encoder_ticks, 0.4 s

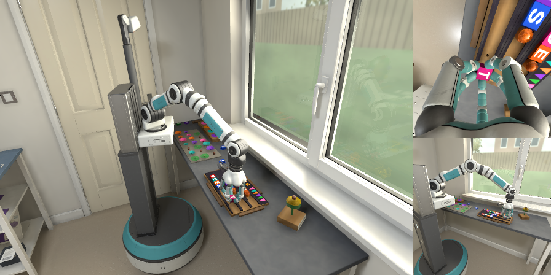R joints 53 55 68 -7 60 -28, 439 -542 66, -12 -2 -99, 93 -36 -10, 29, tips 0 -21 146, 21 -8 146, 14 18 146, -13 18 146, -19 -6 146. Torso joints 647. Base. Camera 274 -1388 776, 7 90 -42, 99 -10 -6
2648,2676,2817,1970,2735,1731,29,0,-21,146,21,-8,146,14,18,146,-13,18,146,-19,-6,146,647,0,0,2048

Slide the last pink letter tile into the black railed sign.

2658,2754,2704,1966,2767,1719,13,0,-20,145,13,-2,142,7,10,141,-6,12,143,-18,-3,146,647,0,0,2048
